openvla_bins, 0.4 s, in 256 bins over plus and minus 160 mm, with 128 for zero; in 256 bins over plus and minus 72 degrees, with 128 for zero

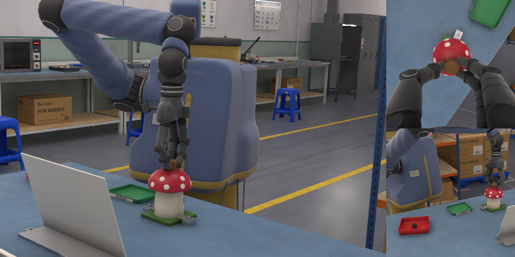R -61 88 1507, -3 98 17, 40 -15 91, 22, tips 0 -22 176, 15 23 177, -15 21 177. Camera 1309, 3 -98 -17

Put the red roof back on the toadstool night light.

127 127 129 126 193 139 11 128 127 129 128 129 129 128 129 129
